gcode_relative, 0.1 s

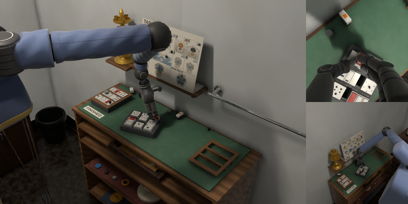R 790 -295 92, 12 -21 -97, -71 -70 7, 8, tips 0 -16 176, 15 8 174, -15 20 178. Base. Camera -388 -1335 1238, 62 55 -56, 66 -75 -1

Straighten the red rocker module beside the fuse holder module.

G91 G1 X0.0 Y-0.1 Z3.2 A0.0 B0.0 C0.0 S0.0
